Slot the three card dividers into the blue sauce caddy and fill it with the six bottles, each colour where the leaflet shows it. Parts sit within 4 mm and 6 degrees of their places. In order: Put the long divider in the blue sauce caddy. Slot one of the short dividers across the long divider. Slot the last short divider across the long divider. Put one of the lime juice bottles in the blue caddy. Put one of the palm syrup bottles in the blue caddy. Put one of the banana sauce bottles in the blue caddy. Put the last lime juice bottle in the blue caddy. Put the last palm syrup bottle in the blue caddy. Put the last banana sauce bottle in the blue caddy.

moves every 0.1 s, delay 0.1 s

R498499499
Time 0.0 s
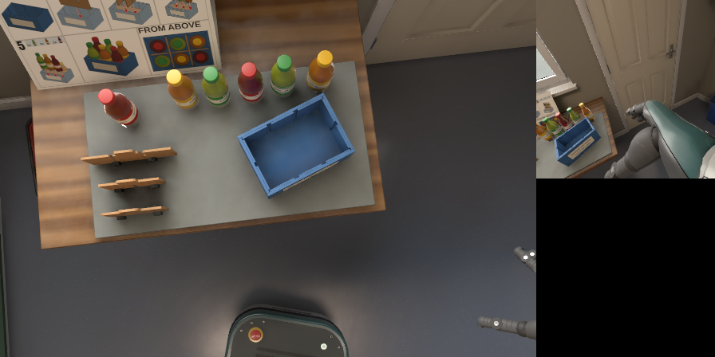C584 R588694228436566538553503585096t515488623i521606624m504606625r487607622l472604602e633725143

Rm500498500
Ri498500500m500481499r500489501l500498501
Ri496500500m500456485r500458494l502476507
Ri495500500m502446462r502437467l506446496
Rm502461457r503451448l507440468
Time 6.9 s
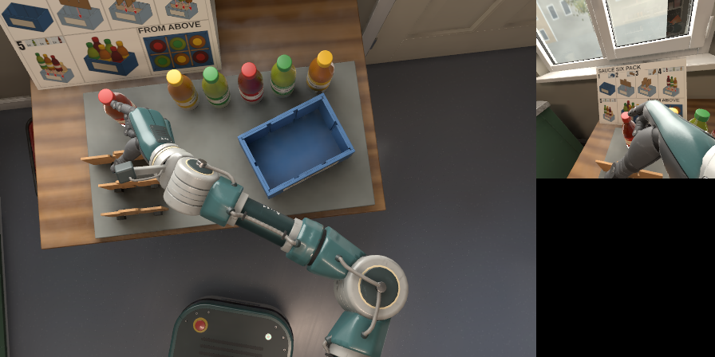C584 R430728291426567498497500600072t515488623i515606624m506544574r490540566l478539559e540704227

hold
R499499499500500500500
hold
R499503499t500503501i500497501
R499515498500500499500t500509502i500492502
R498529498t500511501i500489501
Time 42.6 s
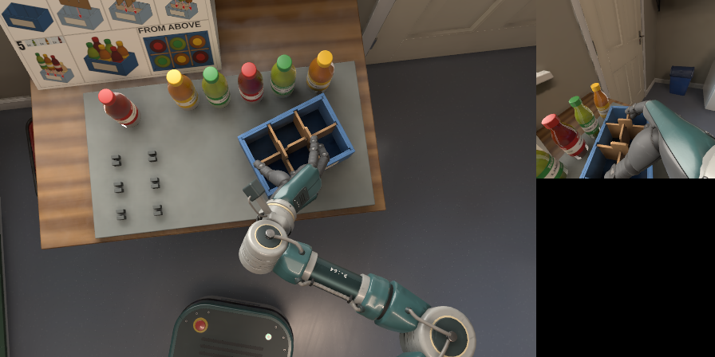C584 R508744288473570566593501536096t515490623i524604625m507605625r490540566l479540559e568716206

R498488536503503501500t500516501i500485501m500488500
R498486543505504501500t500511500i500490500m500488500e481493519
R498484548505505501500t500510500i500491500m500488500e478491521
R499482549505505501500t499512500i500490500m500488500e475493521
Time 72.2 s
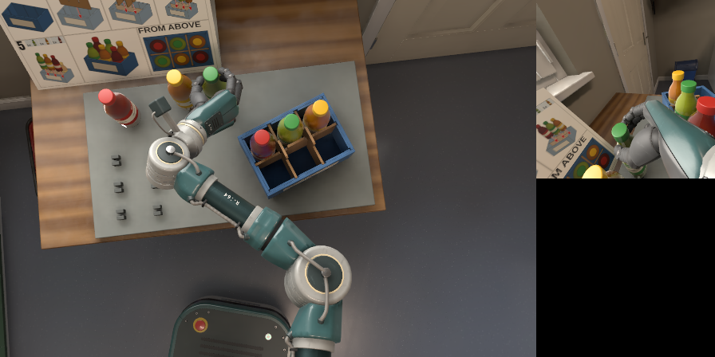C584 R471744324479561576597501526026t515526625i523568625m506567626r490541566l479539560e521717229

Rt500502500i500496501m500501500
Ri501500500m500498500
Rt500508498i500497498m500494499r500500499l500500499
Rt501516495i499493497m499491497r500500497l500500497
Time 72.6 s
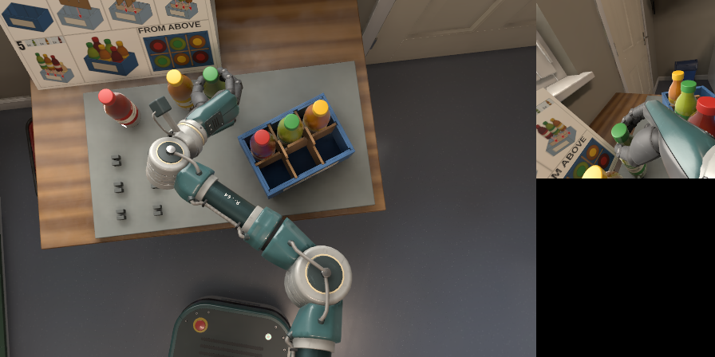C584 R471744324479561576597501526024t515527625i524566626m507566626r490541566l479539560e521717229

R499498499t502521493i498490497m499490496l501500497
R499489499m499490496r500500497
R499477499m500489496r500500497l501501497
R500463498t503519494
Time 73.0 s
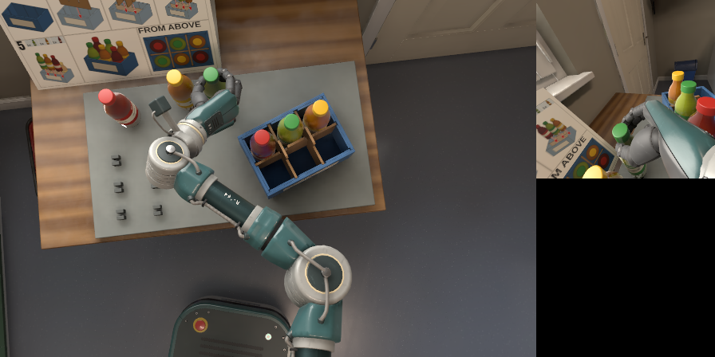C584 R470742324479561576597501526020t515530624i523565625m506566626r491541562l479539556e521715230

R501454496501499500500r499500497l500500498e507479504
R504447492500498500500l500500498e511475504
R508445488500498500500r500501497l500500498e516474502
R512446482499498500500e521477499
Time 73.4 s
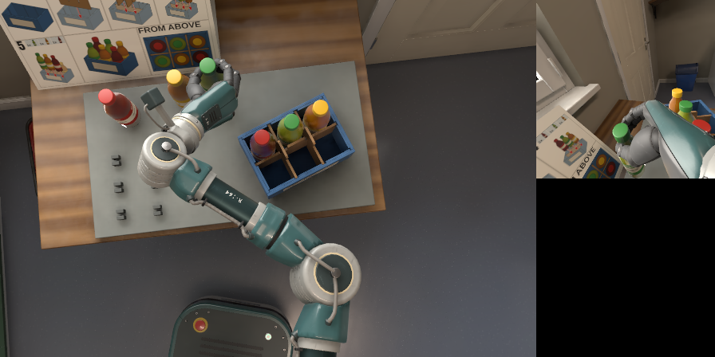C584 R472723322478561576596501527020t515530624i523565625m507565626r490541559l479540553e526705231

R516450475499497500500r500501498l500501499e525480497
R520456469e530482494
R524461464500498500500
R526465461499497500500r499501499l500501499
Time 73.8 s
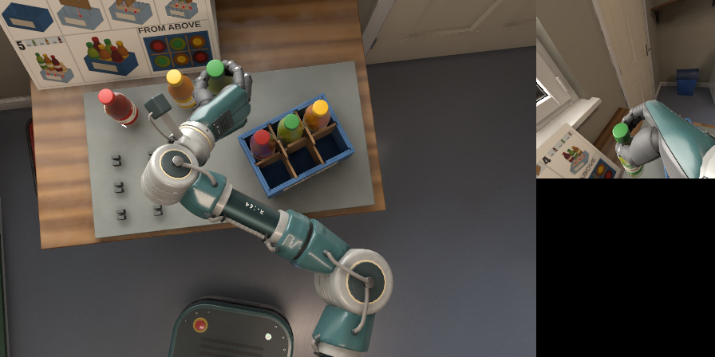C584 R480703311475562575595501530020t515529624i523565625m507565626r490542557l479540552e538698229

R528469459499497500500
R529474458499498499500
R529481456499498499500e536496481
R528496457499497500500e537501477
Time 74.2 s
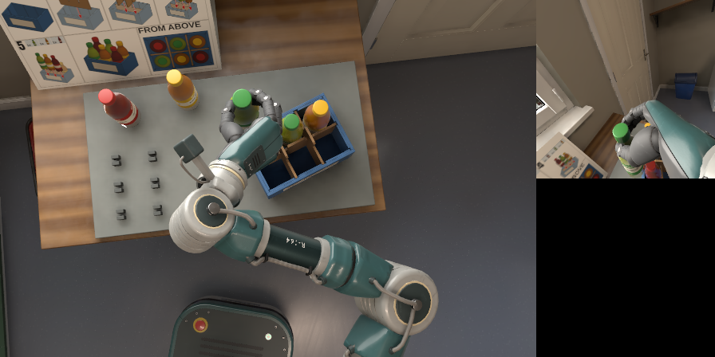C584 R492691294473562573594500534020t515529624i523565625m507565626r489542556l478541551e553695222

R526513461499497500500
R519532472499497500500
R510544484499497500500
R503544493e512524485
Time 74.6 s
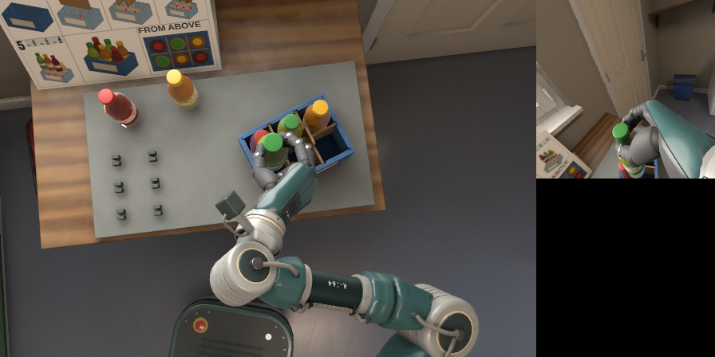C584 R502699280470563572592501538020t515529624i523565625m507565626r489542556l478541551e566703212

R500535497e507515490
R499523498
R499514498
R499506499
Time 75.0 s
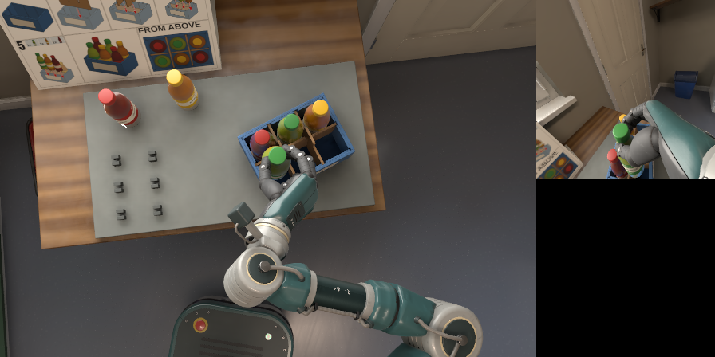C584 R503712280469563571592501539020t515529624i523565625m507565626r489542556l478541551e568708209

R499502499
R499499499
hold
hold
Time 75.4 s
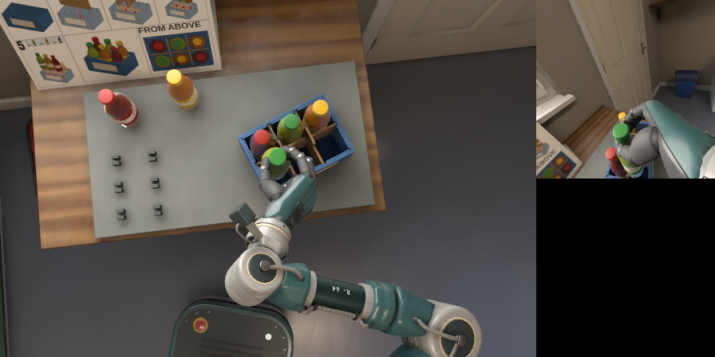C584 R503714280469563571592501539020t515529624i523565625m507565626r489542556l478541551e568709209

hold
hold
R501505498500500499500
R503512497
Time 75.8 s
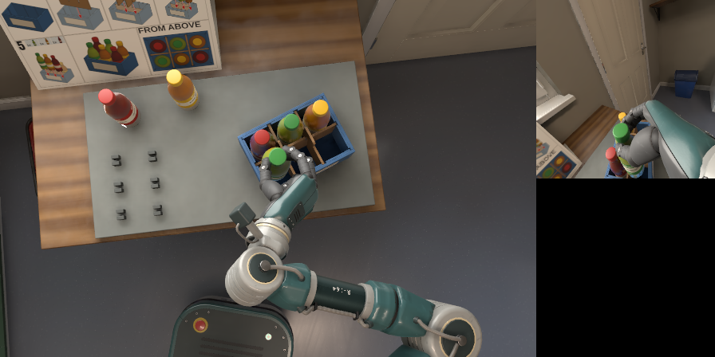C584 R503714280469563571592501539020t515529624i523565625m507565626r489542556l478541551e568709209

R503517497
R501517497
R499517498
R498514499
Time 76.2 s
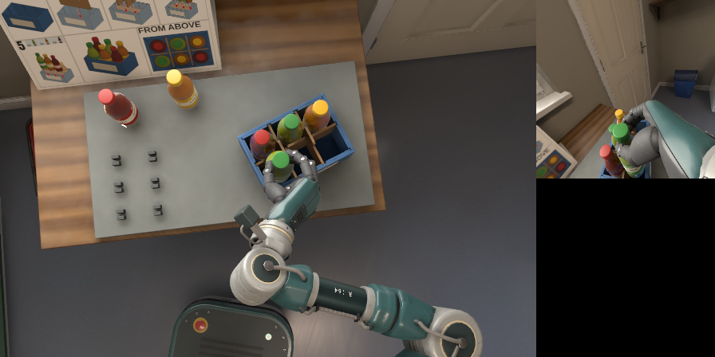C584 R504721279469564571592501539020t515529624i523565625m507565626r489542556l478541551e569713206

R498508499
hold
hold
hold
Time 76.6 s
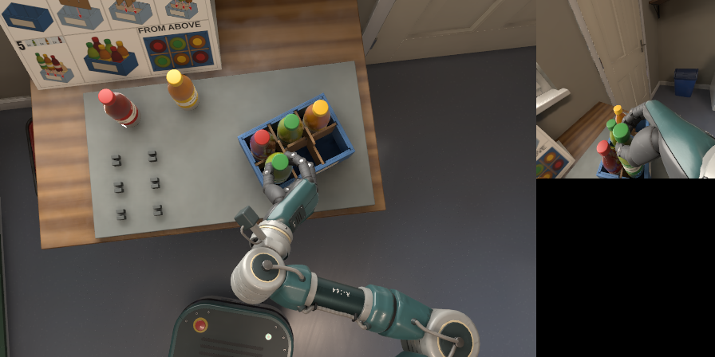C584 R504725279469563571592501539020t515529624i523565625m507565626r489542556l478541551e569715205

hold
Rt504519494m499488495r500501500
R499500499
R499508499e503501497
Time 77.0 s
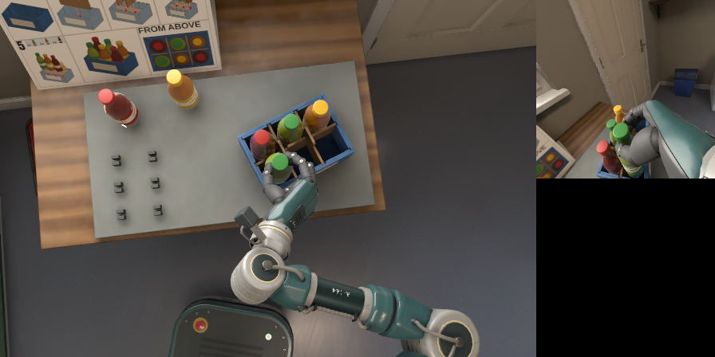C584 R504724279469564571592501539020t515529624i523565625m507565625r490543556l478541551e569715205

R499518498e503505495
R499526498e502511493
R499529498e502514492
R499527498e501512493
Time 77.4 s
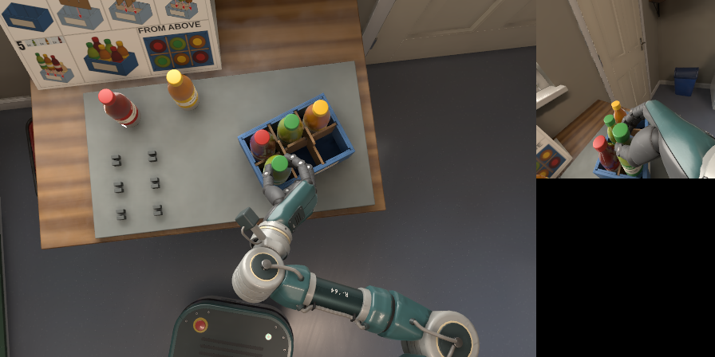C584 R504733279469564571592501539020t516529624i523565625m506565625r490543556l478541551e570719203

R499520498
R499514499
R499510499t501514496i500493498m499492497
R499504499t500505499i500498499m500497499
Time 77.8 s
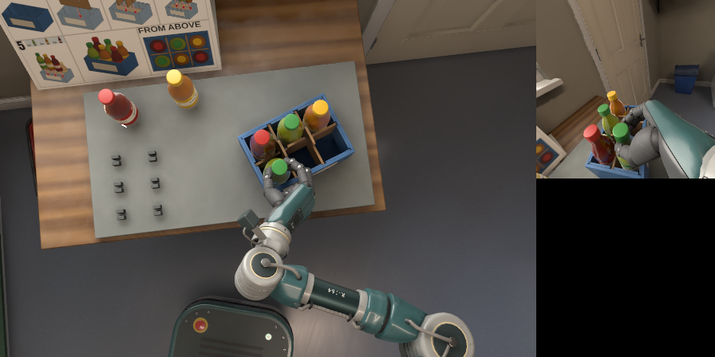C584 R504742279469563571592501539020t516529624i523565625m506565625r490543556l478541551e570722202

Rt500499500i500501500m500501500
Rt500499500i499502500
R499500499t500499500i500502500m500502500
Rt500498500i500502500m500503500
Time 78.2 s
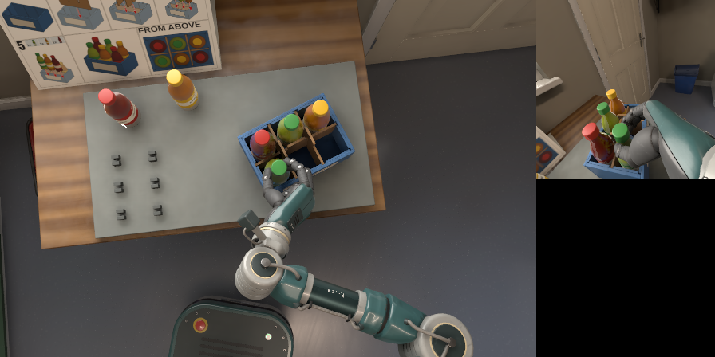C584 R504742279469563571592501539024t516527625i523567625m506566625r490543556l478541551e570722201

Rt499495500i500505500m500506500r500499501l500499501
Rt499490500i500508501m500508500r500500503l501498503
Rt499491499i500506500r500498506l501498505
Rr500499503
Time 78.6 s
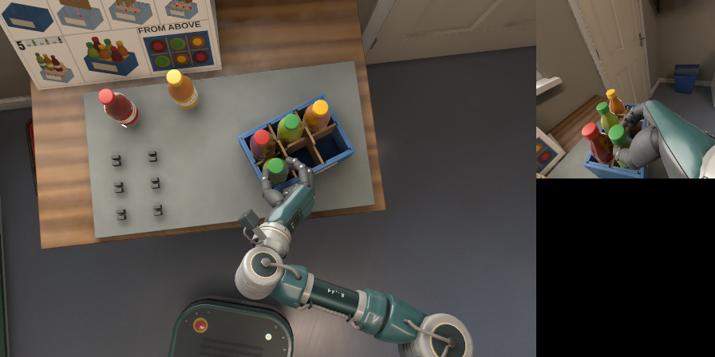C584 R504742279469563571592501539039t516519625i523573626m506574625r490542558l478540553e570722201

R498498499t499500500i501501500r500498504
R498488499t500502500r500498504l500500502
R497476501
R489468508t500501500r500500502l500500502e492485516
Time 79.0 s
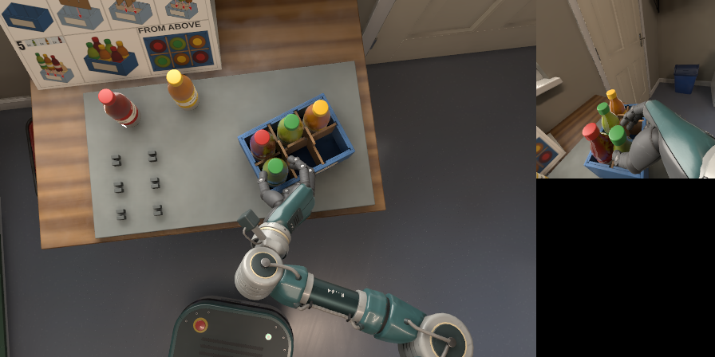C584 R504739279469563571592501539043t515517624i524575625m506575625r490540564l478539557e570720203

R479466516r500501501
R468473525r500501501l501500502
R462482530501500500500e463493532
R459490533e460494530
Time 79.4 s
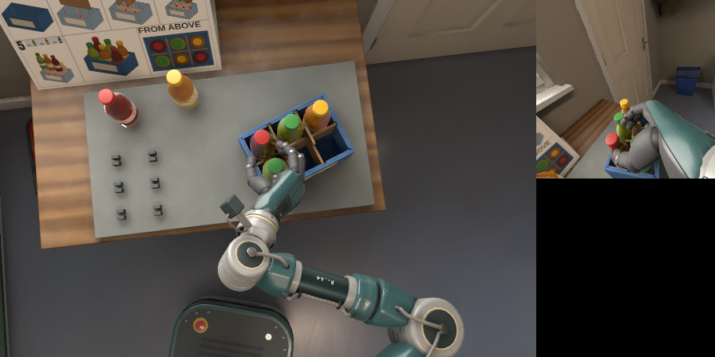C584 R494727287469564571592501539042t515518624i524575626m506575625r490540566l479539559e558716215

R459495533502500500500e460495526
R459500533e459498522
R459503533e458499519
R459507532502500501500e457498517
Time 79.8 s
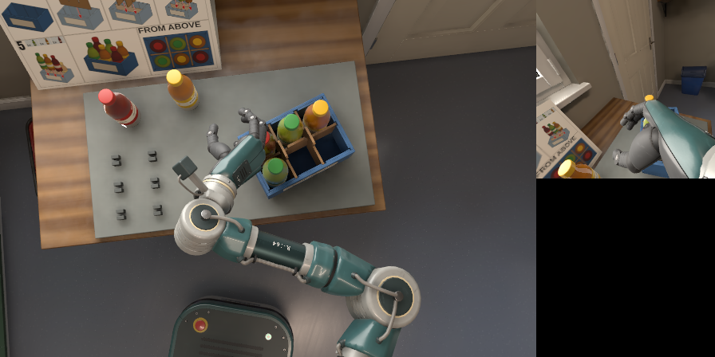C584 R477726301469563572592501539042t515518624i524575626m506575625r490540566l479539560e540714225

R460510532
R462510531
R465510528501499500500
R472508521e467497505
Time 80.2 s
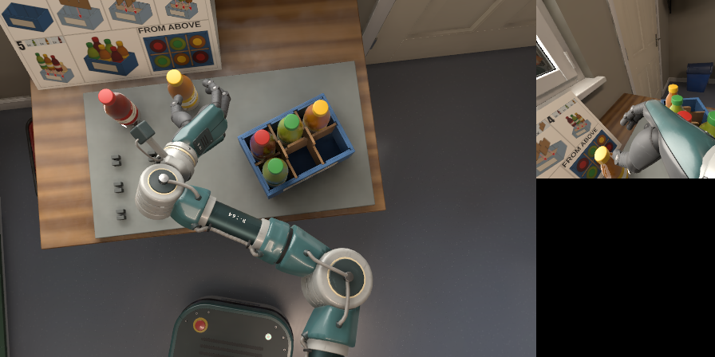C584 R460730315469561572592501539042t515518624i524575626m506575625r490540566l479539560e521714230

R481506514501500500500e477493504
R491503507e488495502
Re496498501
hold
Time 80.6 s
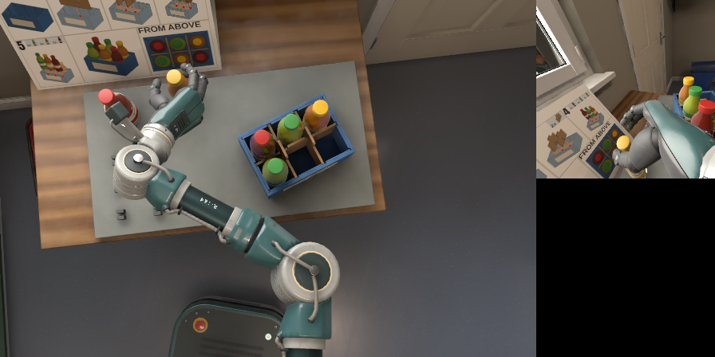C584 R453732321468561573592500539042t515518624i524575626m506575625r490540566l479539560e515711231

hold
hold
hold
R499506502e499498500
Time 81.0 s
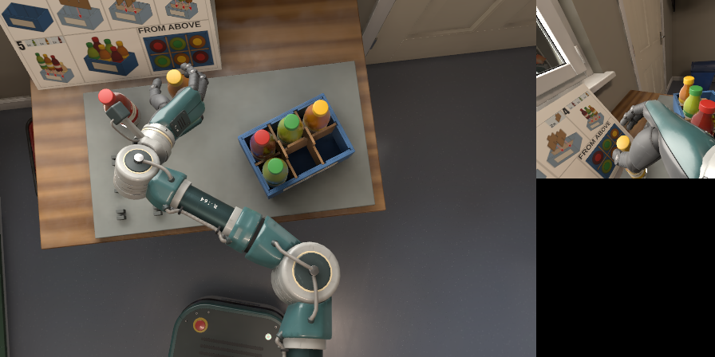C584 R454732321468561573592501540042t515518624i524575626m506575625r490540566l479539560e515711231

R499514504501500501500e497497501
R499520503e497501500
R499522501t500502500i500497500m500497500
R499519500t500504500i500494500m500495500
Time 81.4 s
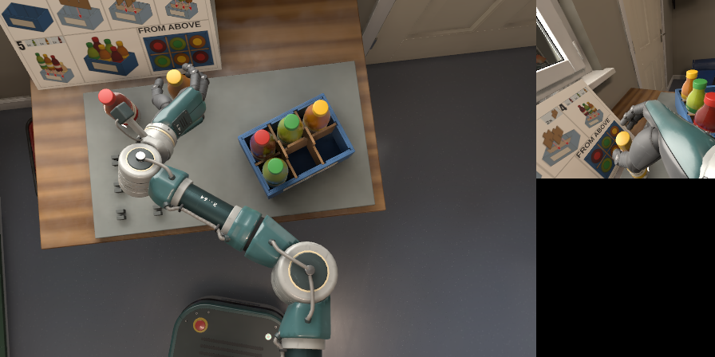C584 R453740322468560573592501540041t515518624i524574626m506575625r490540566l479539560e514712231

R499514499t500504500m500495500
R499508498t500504500i500494500m500495500
Rt500504500i500494500m500495500
Ri500494500m500495500
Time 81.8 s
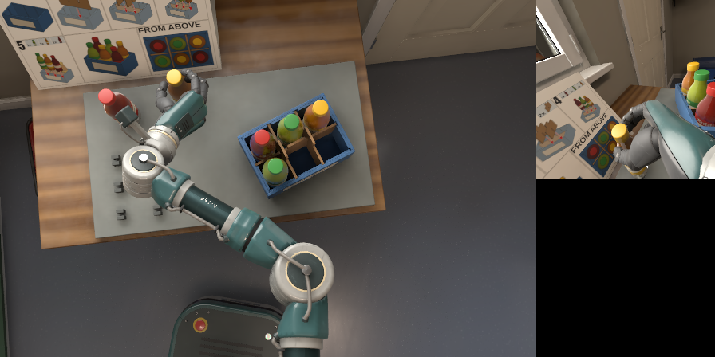C584 R453744322468560573592501540029t515523624i524567626m506568626r490540566l479539560e514714230

Rt500504500i500499500m500494500
Rt500504500m500494500
Rt500501500m500499499
Rt500506499i499494499m500496498r500500499l500500499
Rt501514496i499490497m499493496r500500497l500500498
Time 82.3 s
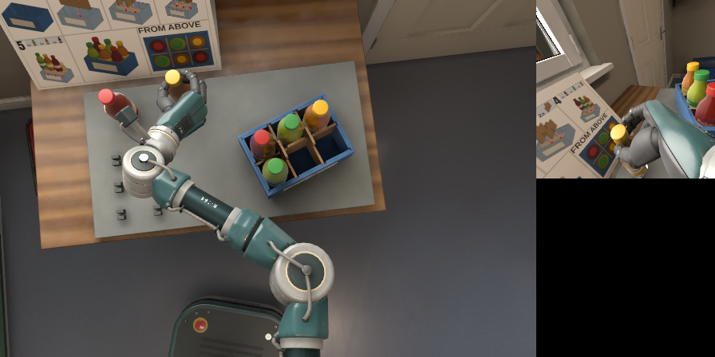C584 R453744322468560573592501540024t515526624i524566626m506564626r490540566l479539559e514714231

Rt502519494i498488497m499490496l501500497
R500498499i498490497r500500497
R500489499t502519494i498490497m500490496r500500497l501501497
R500478499
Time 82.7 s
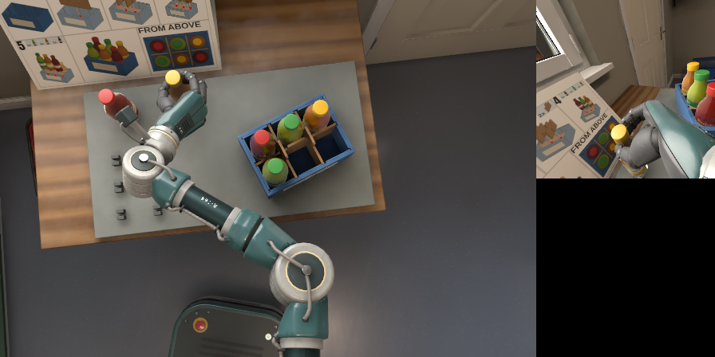C584 R453744322468560573592501540021t515527624i523563625m506563625r490540562l479539556e514714231

R502464498t503518495i499489497r500500497l500500498e505482504
R507456495500499500500l500500498e512478504
R514450491500498500500r500501497l500500498e522477502
R521450487500496500500e530478500
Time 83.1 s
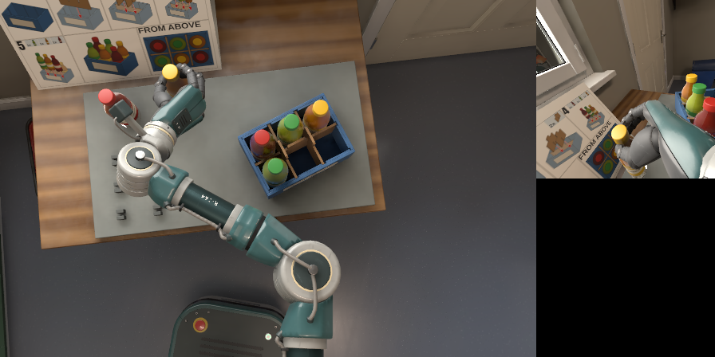C584 R455729321467560573591501541020t514527624i524563626m507563625r490540559l479540553e519706232

R528453484499496500500r500501498l500501498e537481496
R534457481499496499500e540484493
R537462478500495499500e545485489
R540466476500495500500m499491497r499501499l500501499e545487486
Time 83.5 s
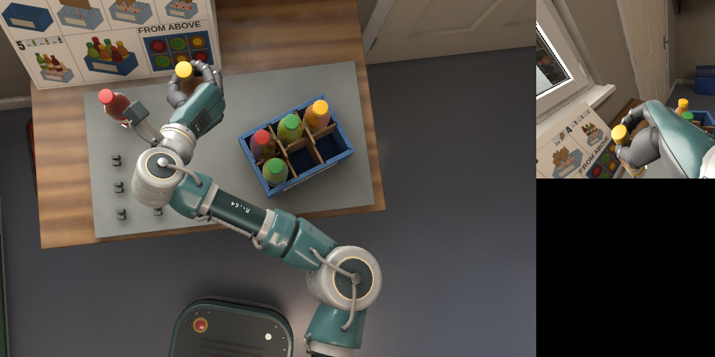C584 R468710314463561570589500546020t514527624i524563626m507562625r490541557l478541551e537698229

R542469475499496500500e546488482
R542471475499496500500e544490479
R543474474499496500500e543493476
R544476473499496500500e545494471
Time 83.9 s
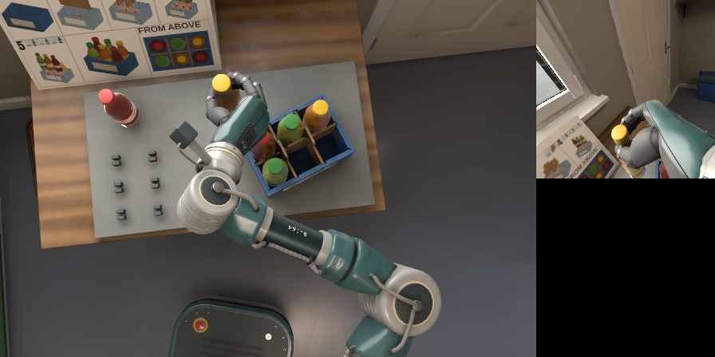C584 R486698304459561567586501551020t514527624i524563626m506562625r490542556l478542551e556694220

R545480472499496500500e543495468
R546483472500495499500e541497464
R545499473499495499500e541507459
R541514476499494500500e539514455
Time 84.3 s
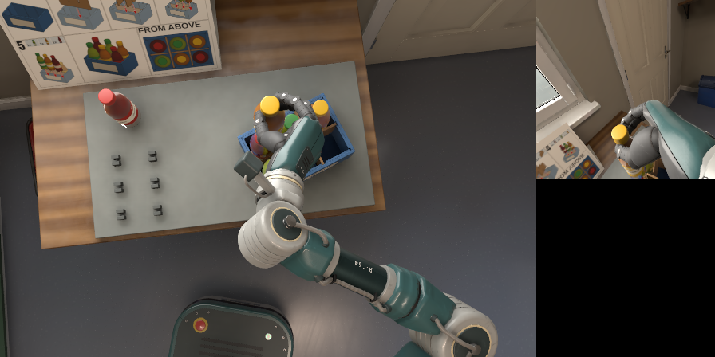C584 R505691293456562564582500557020t514527624i524563626m506562625r490542556l478542551e574694205

R529530483499495500500e529517461
R517539489500496499500e520519469
R506540495500497499500t504519494r500501499e511517480
R501534498
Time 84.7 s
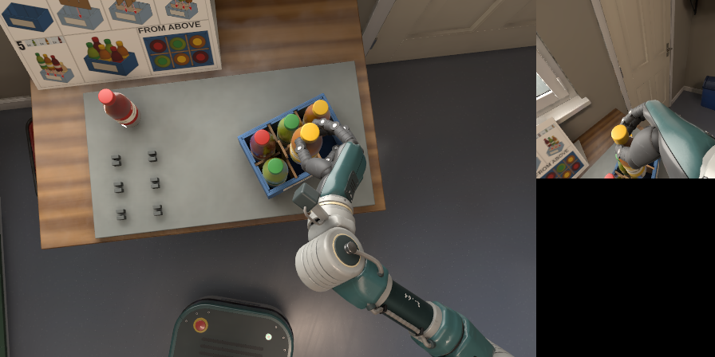C584 R517704286452563561578500562020t514527624i524563626m506562625r490542556l478542551e583701192

R500521499
R499513498
R499505498500500500500
hold
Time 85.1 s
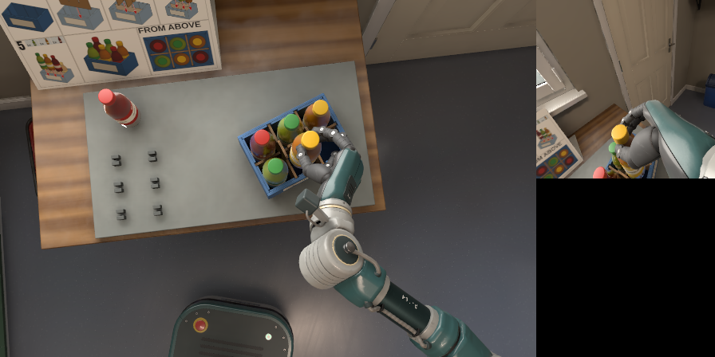C584 R517713287451563560578500563020t515527624i524563626m506562625r490543556l478542550e583704191

hold
hold
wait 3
R501505501
R503511503
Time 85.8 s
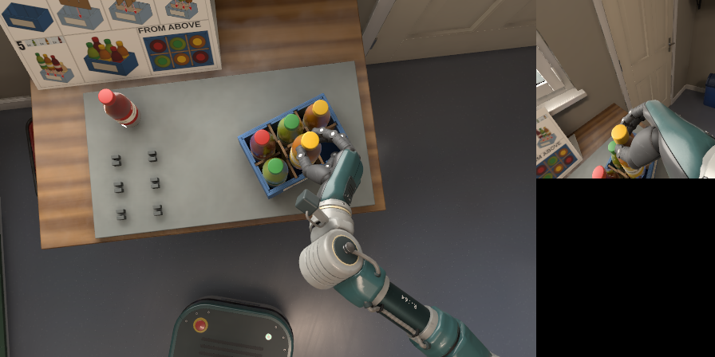C584 R517713287451563560578501563020t515527624i524563626m506562625r490543556l478542550e583705190

R503517502
R501517500
R499517498
R498513498
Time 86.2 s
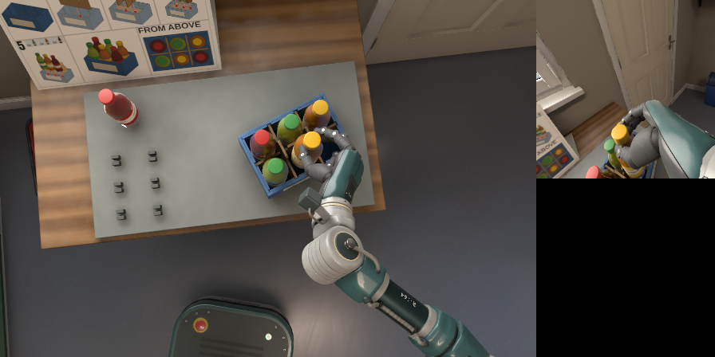C584 R518721288451563560578501563020t515527624i524563626m506562625r490543556l478542550e584708189

R498507498
hold
R499499499
hold
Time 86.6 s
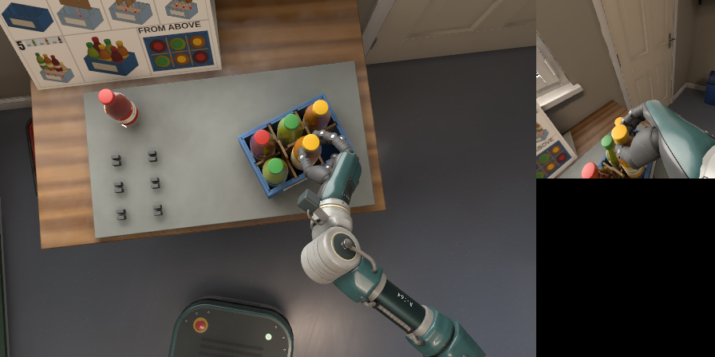C584 R518724288451563560578501563020t515527624i524563626m506562625r490543556l478542550e584709188

hold
R499508499e501500498
R499518498
R500527498
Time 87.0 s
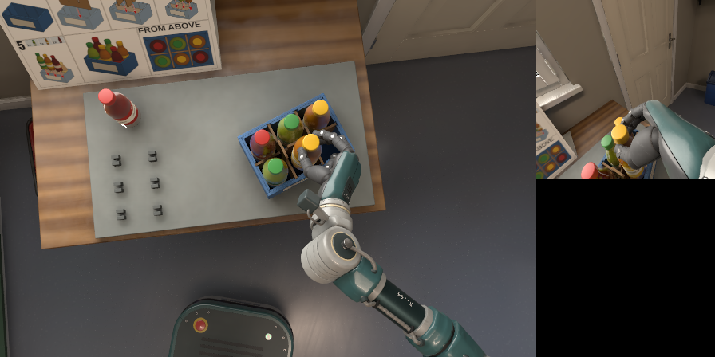C584 R518727288451563560578501563020t515527624i524563626m506562625r490543556l478542550e584710188

R499530498
R499527498500500499500
R499520499
R499514499
